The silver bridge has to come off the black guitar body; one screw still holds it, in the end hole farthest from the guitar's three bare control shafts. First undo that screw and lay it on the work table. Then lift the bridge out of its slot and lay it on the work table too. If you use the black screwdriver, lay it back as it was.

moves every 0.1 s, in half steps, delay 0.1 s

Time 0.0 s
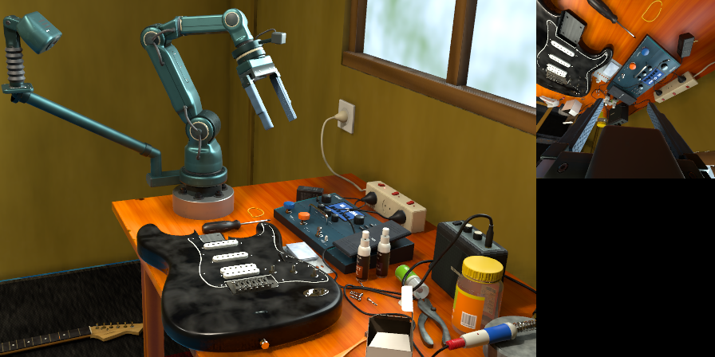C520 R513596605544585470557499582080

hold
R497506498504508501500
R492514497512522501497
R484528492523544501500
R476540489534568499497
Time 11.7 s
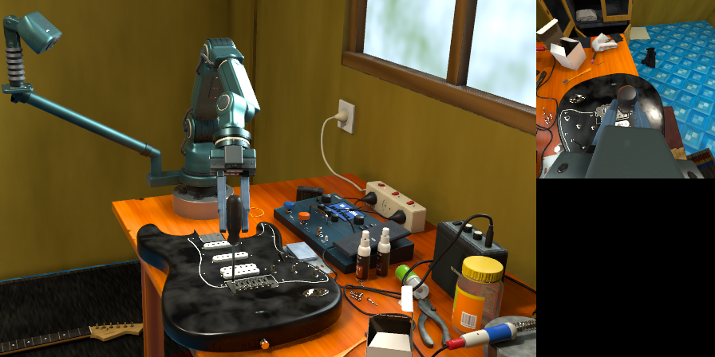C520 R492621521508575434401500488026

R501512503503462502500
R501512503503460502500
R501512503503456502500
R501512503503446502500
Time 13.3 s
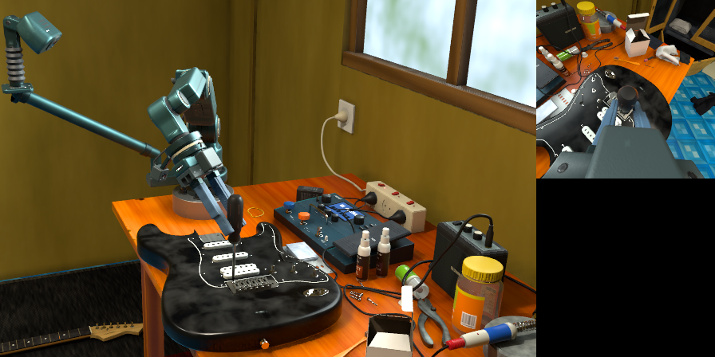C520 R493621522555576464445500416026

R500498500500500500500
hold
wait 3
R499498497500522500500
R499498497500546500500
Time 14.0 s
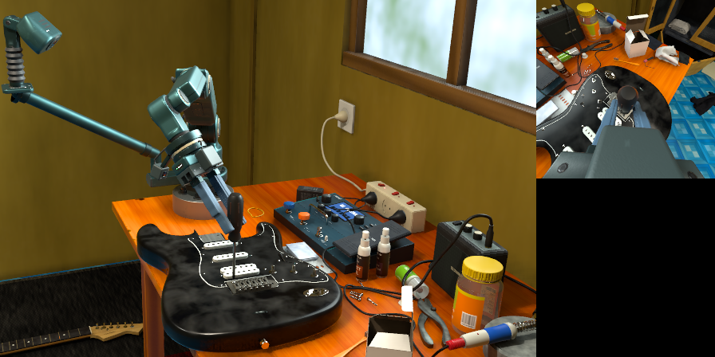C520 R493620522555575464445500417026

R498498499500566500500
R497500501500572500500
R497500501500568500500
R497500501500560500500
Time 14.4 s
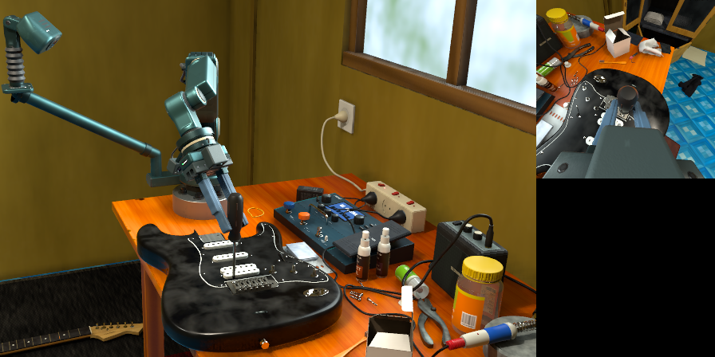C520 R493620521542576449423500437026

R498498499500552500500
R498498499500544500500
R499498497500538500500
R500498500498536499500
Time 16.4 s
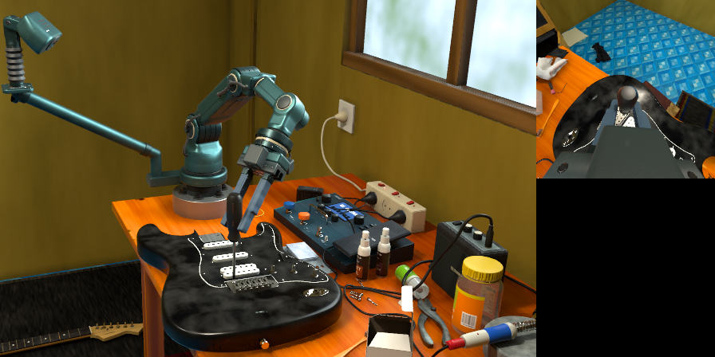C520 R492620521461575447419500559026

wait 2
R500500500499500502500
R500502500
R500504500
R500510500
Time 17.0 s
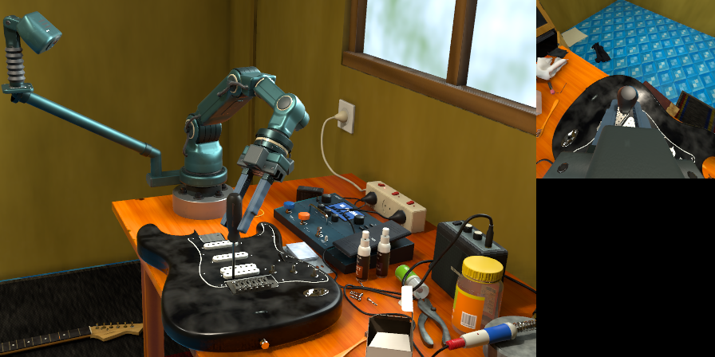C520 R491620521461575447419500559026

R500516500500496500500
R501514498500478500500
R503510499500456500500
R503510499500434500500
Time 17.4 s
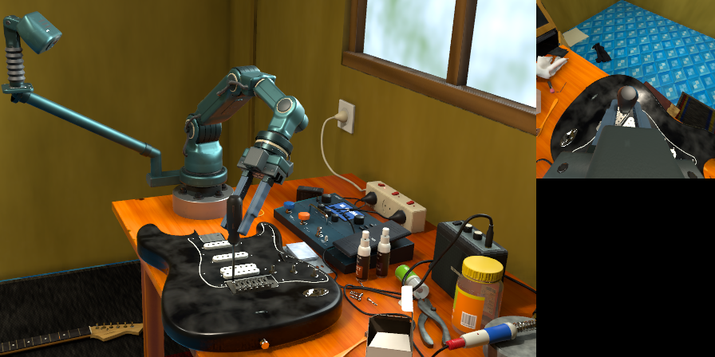C520 R492621521464575444416500554026

R503512502501422498500
R503512502501420498500
R502512504503424499500
R502512504503434499500
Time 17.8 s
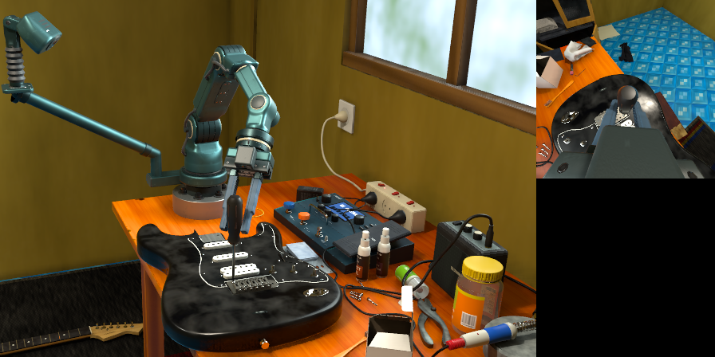C520 R492621521490574434401500516026

R501512503503446499500
R501512503502456501500
R501512503503462502500
R501512503503464502500
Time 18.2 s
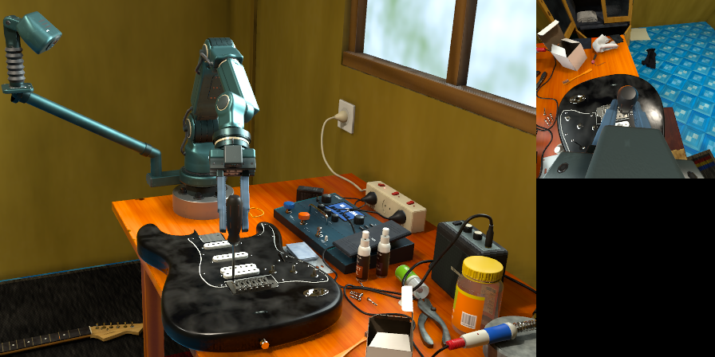C520 R492621521508574433401500488026

R501512503503464502500
R499512504503460502500
R501512503503456502500
R501512503503446502500
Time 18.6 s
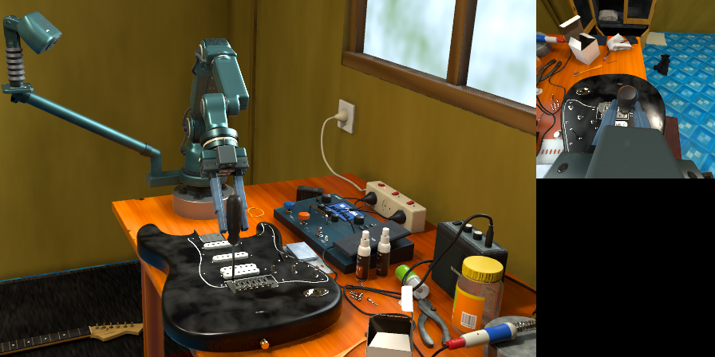C520 R492621521523574437406500466026

R501512503502438504500
R502512504502428504500
R502512504501422503500
R501512503501424503500
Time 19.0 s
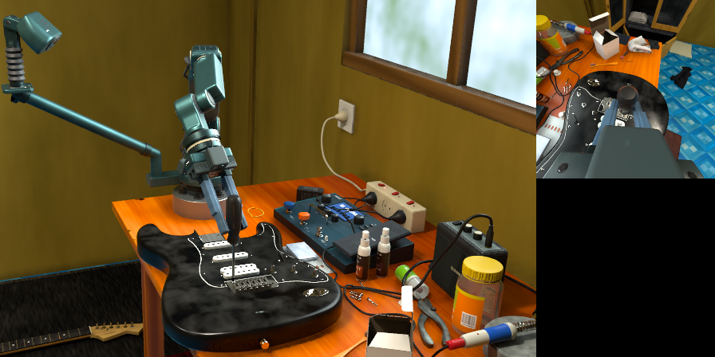C520 R492621521543574449423501437026

R501512503501430503500
R501510503499452504500
R502504501499482504500
R503498499501516503500
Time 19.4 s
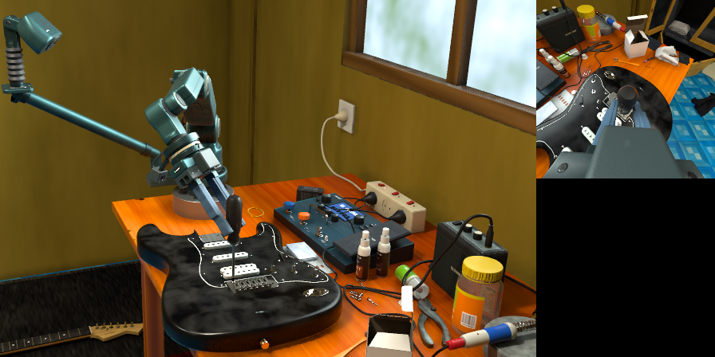C520 R493621522558574466449501414026

R501494498501544503500
R499490497501562503500
R498490499500572500500
R497494501500572500500
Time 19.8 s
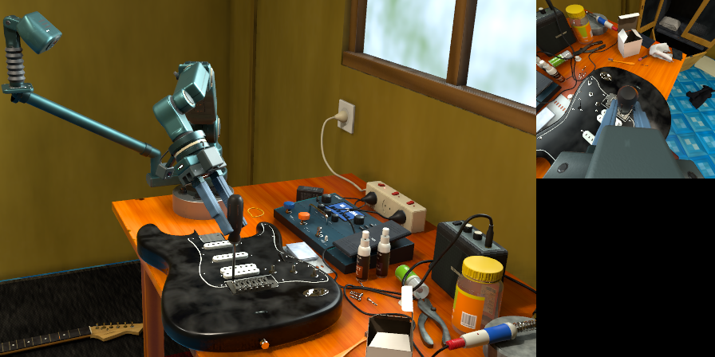C520 R493620521547575454430500428026

R497498501500566500500
R497498501500556500500
R498498499500548500500
R499498497498542499500
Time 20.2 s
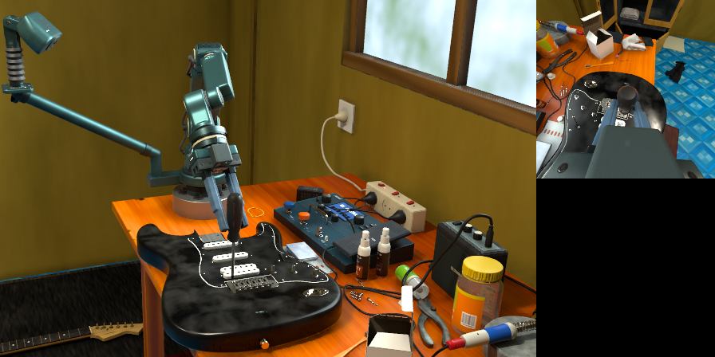C520 R492620521527576440409500458026

R499498497498536499500
R501500498498534499500
R500500500498532499500
R500500500500534500500
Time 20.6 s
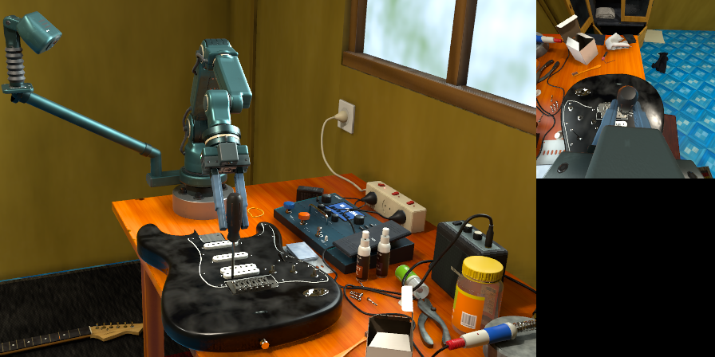C520 R492620521514575436402500478026

R500498500500536500500
R498500499500542500500
R498500499498552499500
R497498498498562499500
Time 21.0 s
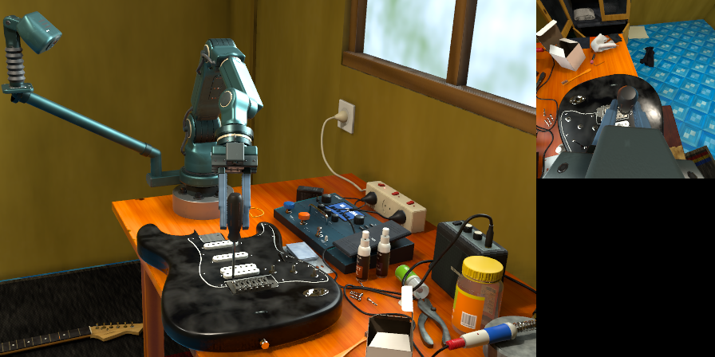C520 R492620521502575434400499495026

R498496499498572499500
R497496498498576499500
R497500501498576499500
R498502503498566499500
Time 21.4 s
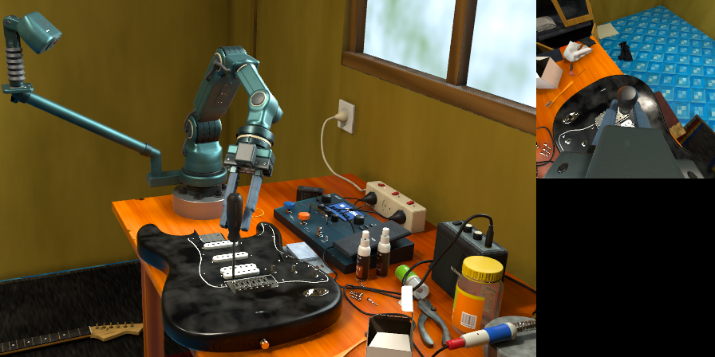C520 R492620521478575438405499533026

R499502504500542500500
R501500503500520500500
R500500500
hold
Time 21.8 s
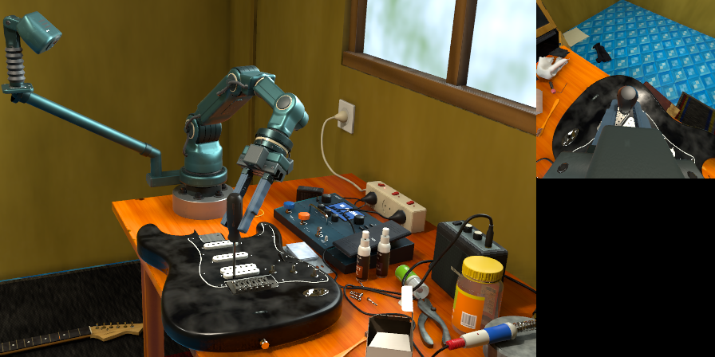C520 R492620521461575446419500559026

hold
hold
R500500500499500502500
hold
R500500500
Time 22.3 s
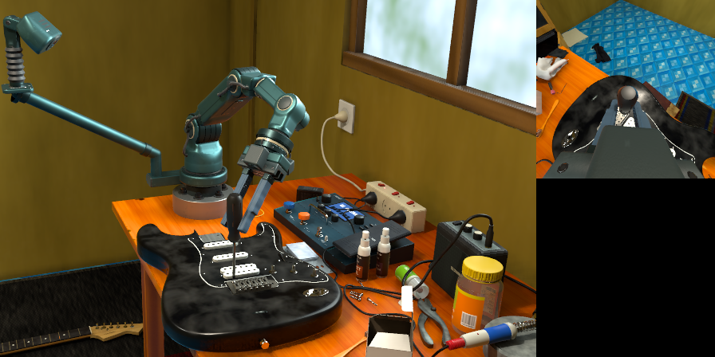C520 R492620521461575446419500559026

R500502500
R500510500
R500516500500498500500
R500514500499480502500
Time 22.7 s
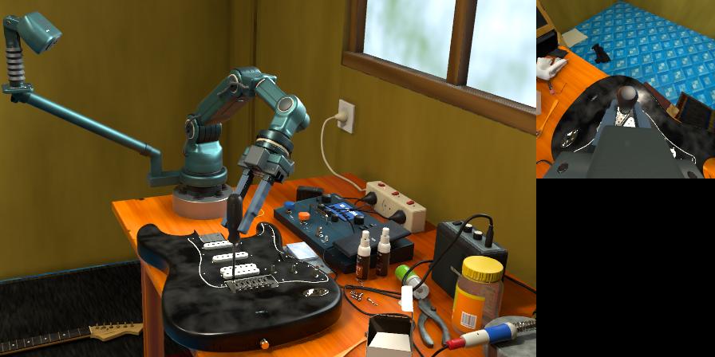C520 R492621521461574446419500559026

R502510501500458500500
R502510501500436500500
R503510502501426498500
R502512504501422498500
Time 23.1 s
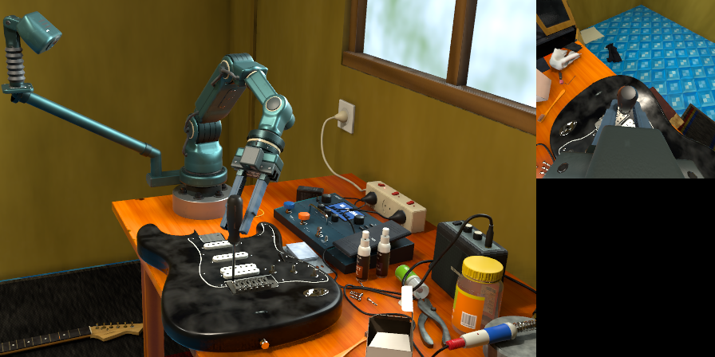C520 R492621521474574438408500539026

R502512504503426499500
R502512504503436499500
R502512504504448501500
R499512504502458501500
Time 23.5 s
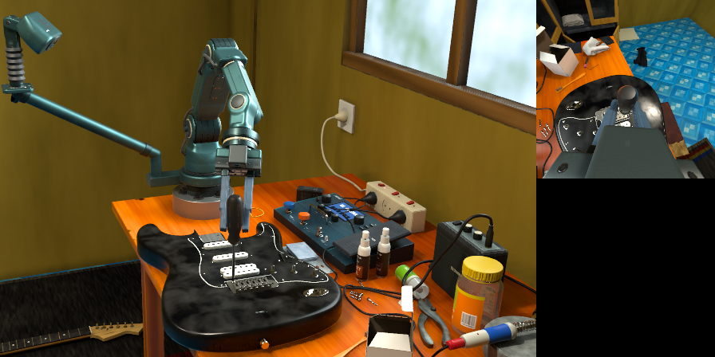C520 R492621521500573432400500500026

R499512504502464501500
R499512504503468502500
R499512502503468502500
R499512502505468503500
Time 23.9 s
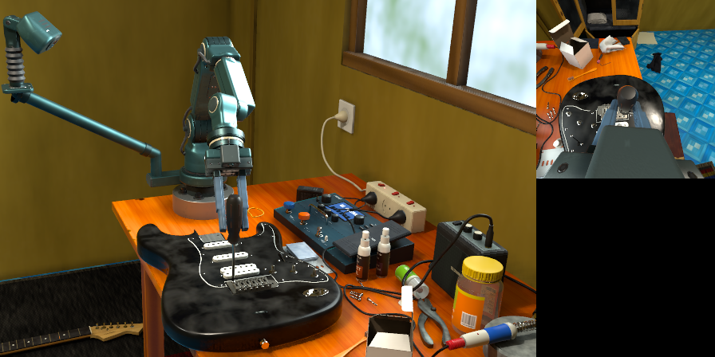C520 R492621521515573433402500478026

R498512503503466502500
R499512504503462502500
R499512504502456504500
R501512503504446505500
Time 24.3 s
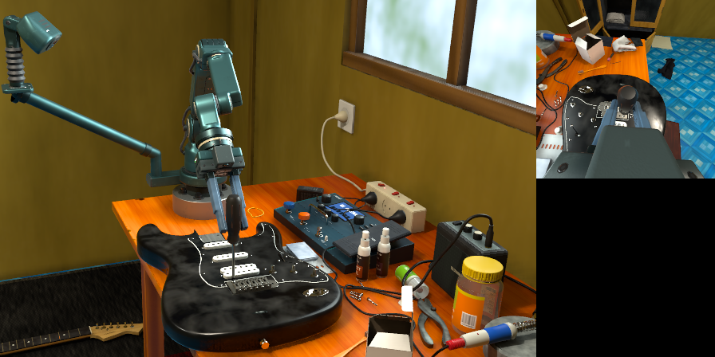C520 R492621521527573437408501462026

R501512503504438505500
R501512503502428504500
R499512504501424503500
R499512504501426503500
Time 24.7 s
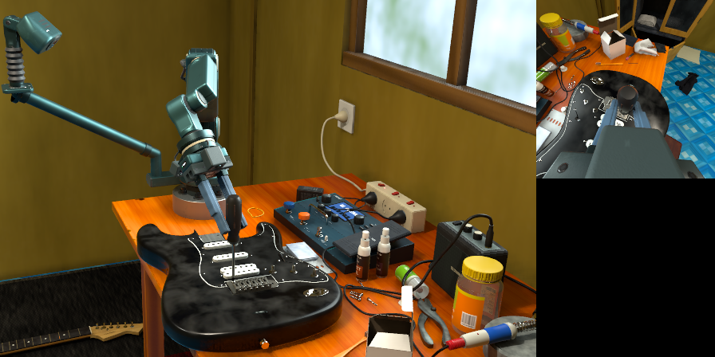C520 R492621521546573450426501433026

R499510504499436504500
R501508503499464504500
R502502501499496504500
R501496498501530503500
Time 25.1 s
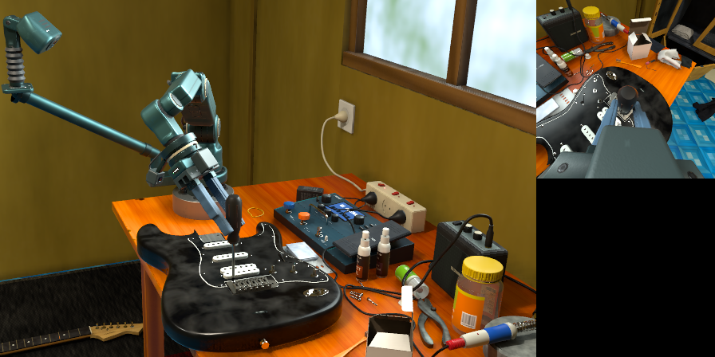C520 R493621522558573465448500414026

R501492498501554503500
R499490497501568503500
R498492499502574501500
R498496499500570500500
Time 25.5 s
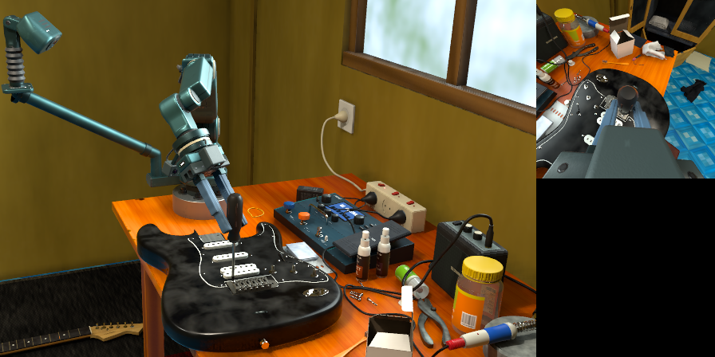C520 R493620521545574451426500432026

R497498501500562500500
R498498499498550499500
R498498499498544499500
R499498497498538499500
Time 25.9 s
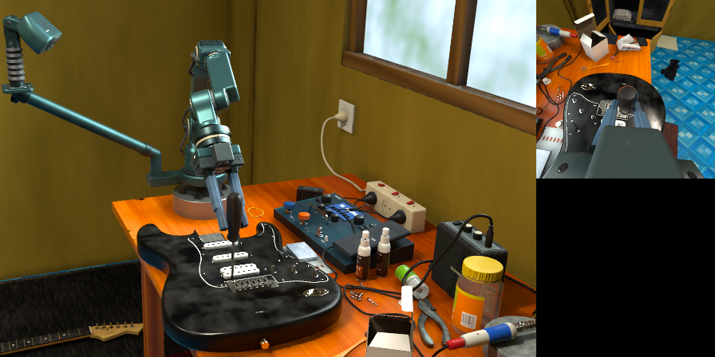C520 R492620521524574438407499464026

R500498500500534500500
R501498498500532500500
R500498500498532499500
R500500500498532499500
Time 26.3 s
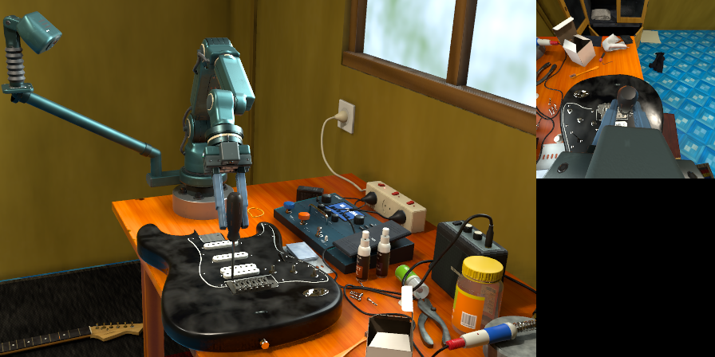C520 R492620521511575434402499482026

R500500500499536497500
R498500499501544498500
R498500499500556500500
R497498498498568499500
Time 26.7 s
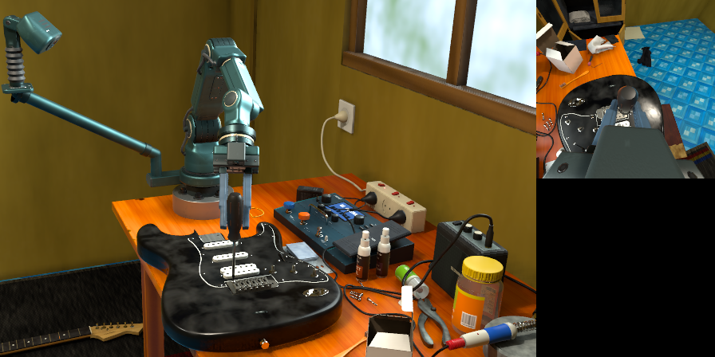C520 R492620521496575434400500505026

R497496498497576501500
R497498498498578499500
R497500501498574499500
R499502502498558499500
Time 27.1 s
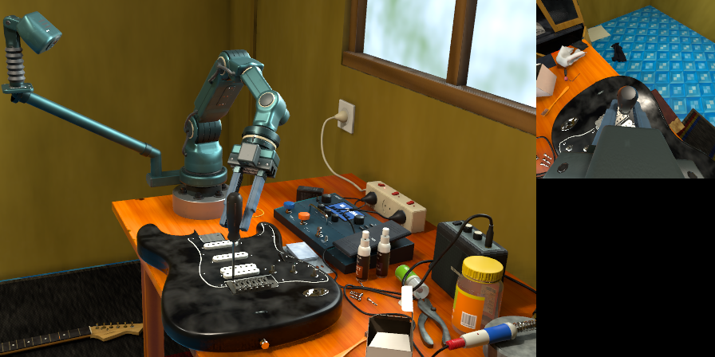C520 R492619521469574441411500546026

hold
R499500502
hold
hold
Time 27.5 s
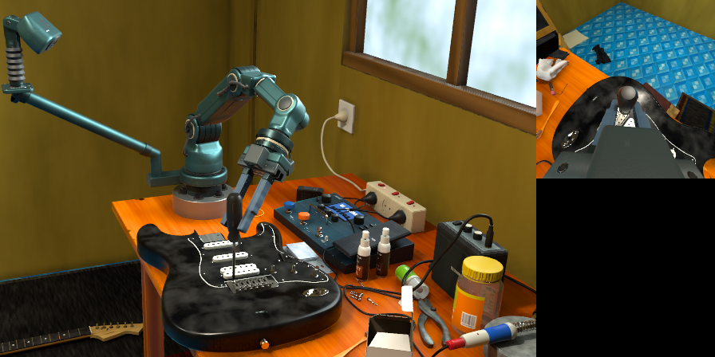C520 R491620521461574445419500559026

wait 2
R500504500499500502500
R499510502
R502516501499498502500
R502514501500480500500
R503510499500458500500
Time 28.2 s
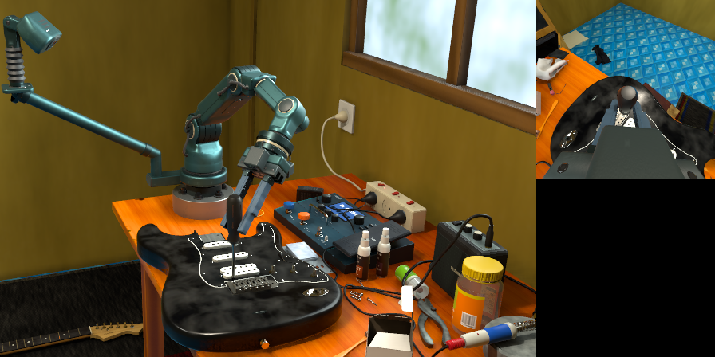C520 R491621521460573445419500558026

R502510501501436498500
R503512502503424499500
R502512504503422499500
R504512505503426499500
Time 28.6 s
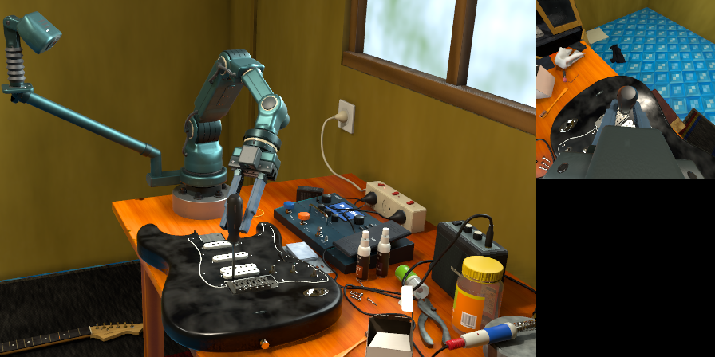C520 R492621521477573436406500533026

R502512504503436499500
R502512504504448501500
R499512504504458501500
R499512504503464502500
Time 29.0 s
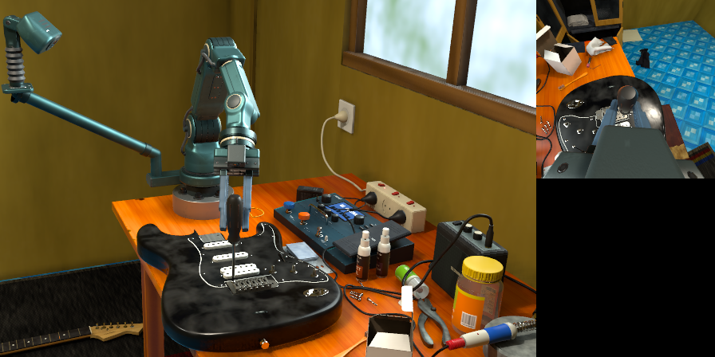C520 R492621521505573432400500493026

R499512504502468501500
R499512504503470502500
R499512504503470502500
R501512503505466503500
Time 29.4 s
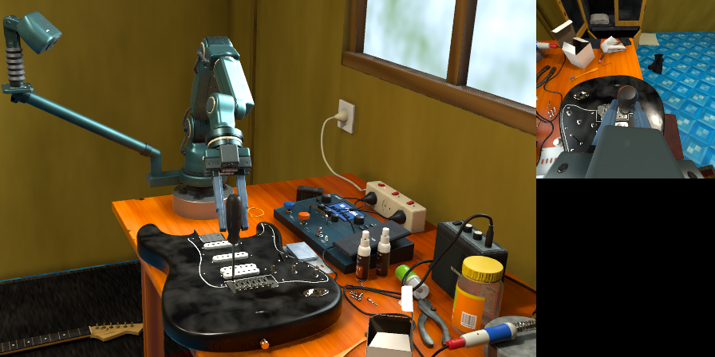C520 R492621522517572433403501476026

R501512503505462503500
R501512503505456503500
R499514504503448502500
R499512504502438504500
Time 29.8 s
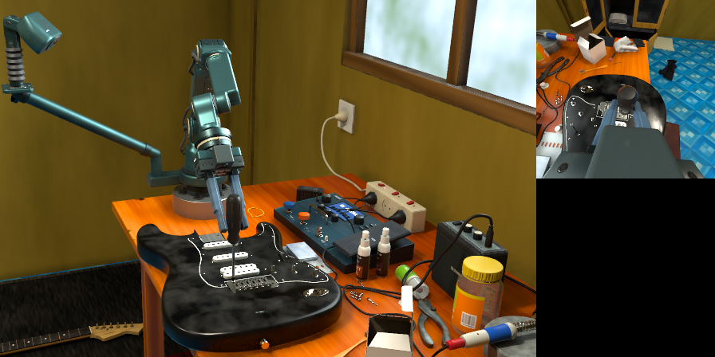C520 R492621521530573438410501457026

R501512506502428504500
R502512504502422504500
R501512503501426503500
R499512504501434503500
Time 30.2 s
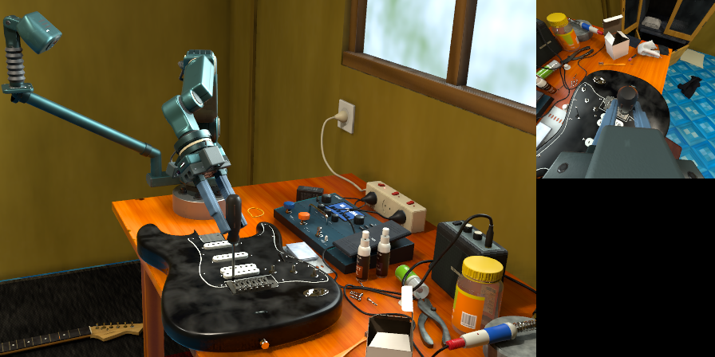C520 R492621522551573455433501426026

R501508503501462503500
R503502499501494503500
R503498499501530503500
R501492498501552503500
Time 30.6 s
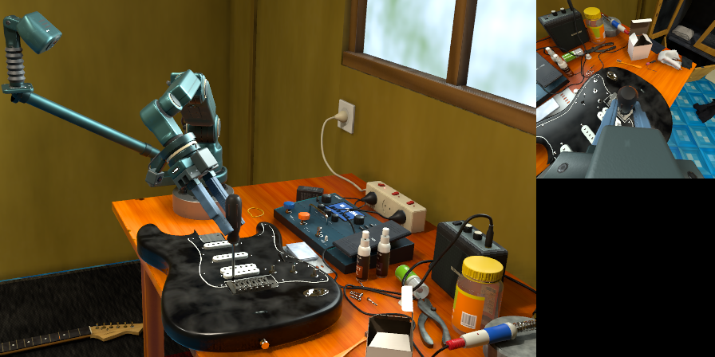C520 R493621522558573465447501415026

R501490498499568502500
R498492499502574501500
R497496501500570500500
R496498499500562500500
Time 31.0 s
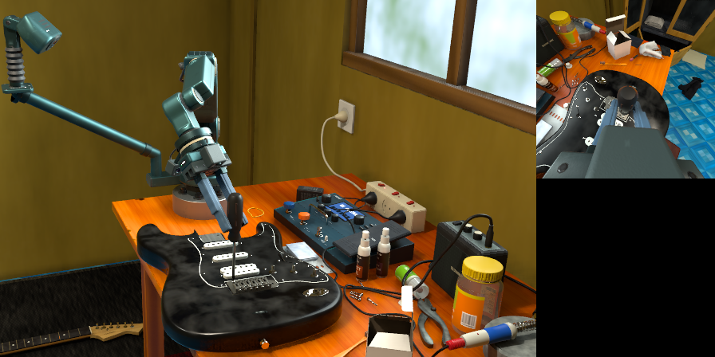C520 R493620521540574446420500440026

R498498499498552499500
R499498497500544500500
R501498498498538499500
R499498497498534499500
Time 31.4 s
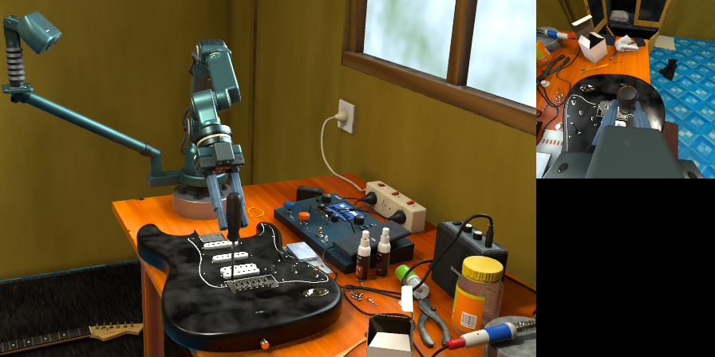C520 R492620521524574437407500463026

R500498500498532499500
R500500500500530500500
R500500500500532500500
R498500499500534500500
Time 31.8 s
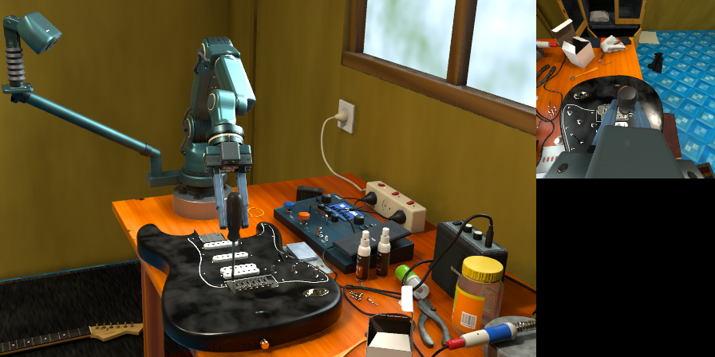C520 R492619521511574434401499483026

R498500499498544499500
R498500499498554499500
R497498498498568499500
R497496498498576499500
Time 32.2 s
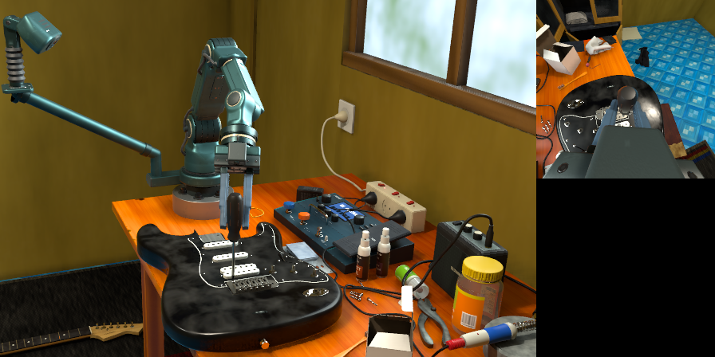C520 R492620521494574433400499508026

R497498498498578499500
R497498501498574499500
R498502503498560499500
hold
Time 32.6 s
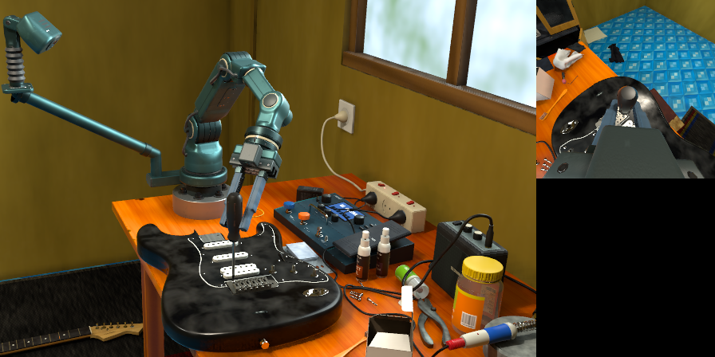C520 R492619521467574441413500549026

R501502503500516500500
hold
hold
hold
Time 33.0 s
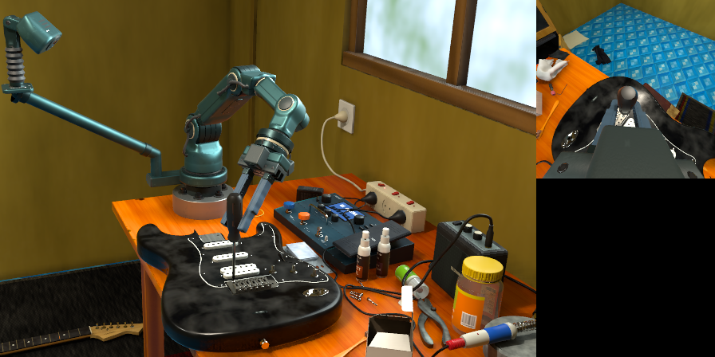C520 R492620521460574445419500559026

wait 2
R498502499
R498508499
R498516499499498502500
R502514501499480502500
R503510502500458500500
